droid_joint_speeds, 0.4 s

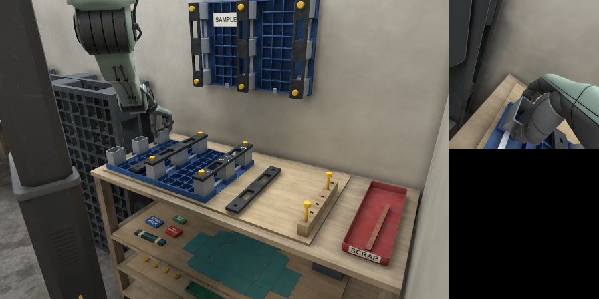R joints -66 48 37 -29 -59 54, 452 674 885, 0 3 -100, 93 37 1, 58, tips 20 16 149, 31 93 150, 8 93 150, -13 52 68. Torso joints 705. Base. Camera -136 -790 1447, 51 76 -40, 83 -56 -3

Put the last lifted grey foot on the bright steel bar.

[0.00, -0.02, 0.04, 0.00, -0.01, -0.01, 0.63, 0.001, 0.013, -0.006, -0.001, -0.008, -0.003, 0.002, -0.009, -0.004, 0.000, 0.000, 0.000, -0.001, 0.000, 0.000, 0.000]
